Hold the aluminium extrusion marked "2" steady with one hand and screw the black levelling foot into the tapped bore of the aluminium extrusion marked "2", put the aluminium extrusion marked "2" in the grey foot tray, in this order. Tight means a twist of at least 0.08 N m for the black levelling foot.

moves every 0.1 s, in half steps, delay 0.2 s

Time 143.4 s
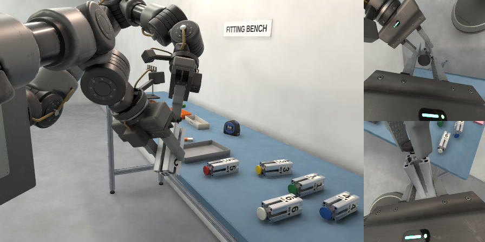C515 R497560396549579538583472451040e450508311 L498544407488577437492562578038e453478495

L500500500511422564500
L500500500512410574500e510520515
L500500500514408574500
L500500500514410574500
L498500500514410574500
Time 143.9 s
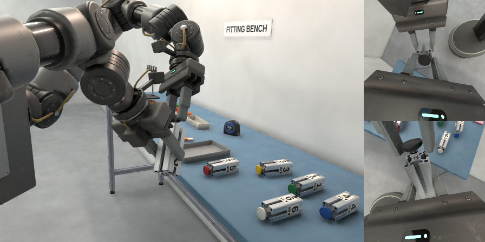C515 R497560396549579538583472451040e450508311 L498544406488577437433541562038e455480496

L498498500512408574500
L498500500514408574500
L500500500514408574500
L500500500514408576500
L500498498512408576500
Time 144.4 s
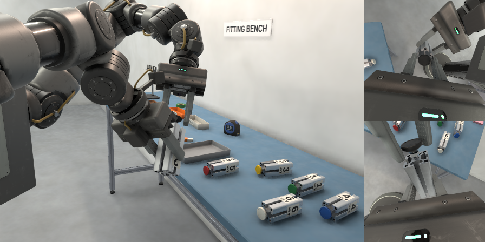C515 R497560397549579538583472451040e450508311 L498544407489577438402482496038e457483498

L498498500512408574500
L498500500514408574500e511520509
L498500500514408574500
L500500498514408576500
L500500500512410574500
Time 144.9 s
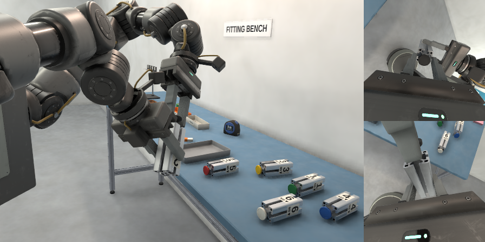C515 R497560396549579538583472451040e450508311 L498544407489577437458439433038e459487500

L500500500512408576500
L498498500514408574500
L500498500514410574500
L500500498514410574500
L500500500514408576500
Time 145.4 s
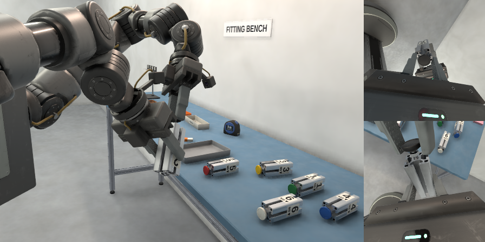C515 R497560397549579538583472451040e450508312 L498543407489577437552451430038e461490502

L498500500514408576500
L498500500514408576500
L498500498514408576500
L500498500514408574500
L500498500512408574500e510516505
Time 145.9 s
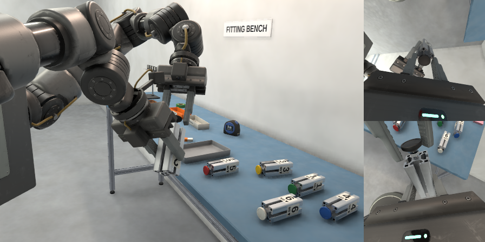C515 R497560397549579538583472451040e450508312 L498544406488577437599507490038e462492502

L500500500512408574500
L500500500514408574500
L500500500514410574500
L498500498512428560500
L498500498504458535500
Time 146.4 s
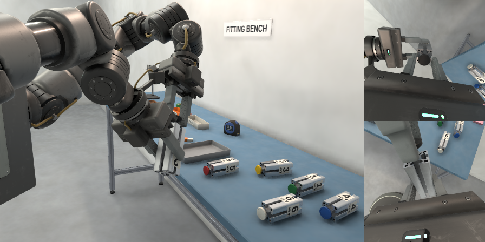C515 R497560397549579538583472451040e450508311 L498544407489577437558556559038e464495503

hold
L500498502500498502500
hold
hold
L498500498500500500488
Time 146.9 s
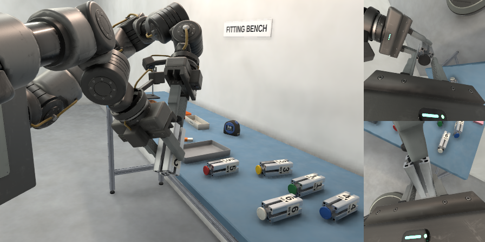C515 R497560397549579538583472451040e450508311 L498543407488577437527563572038e465496503

hold
hold
hold
L500500500499506494500
L500500500495534471497
L500500500490566447497
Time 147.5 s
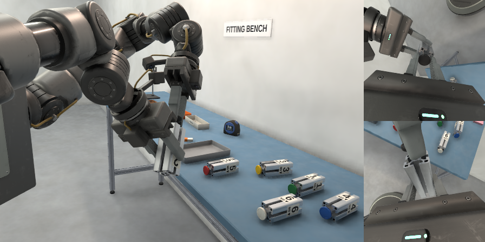C515 R497560396549579538583472451040e450508311 L498543406488577437527563572029e465496503

L498500500487586430497e496494498
L498500498488590424497
L498500500488592424497
L500500500486592424500
L500500500486592424500
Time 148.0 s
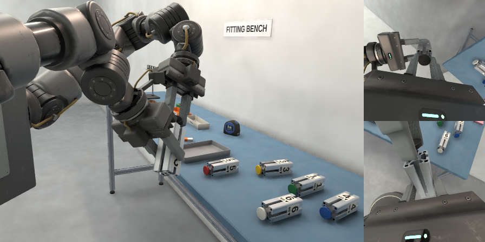C515 R497560396549579537583472451040e450508312 L498544406488577437580545540029e464495503

L500500500486592424500
L500500500486592424497e494492497
L500500498488590424497
L500500498486590424500
L500498500486590424500
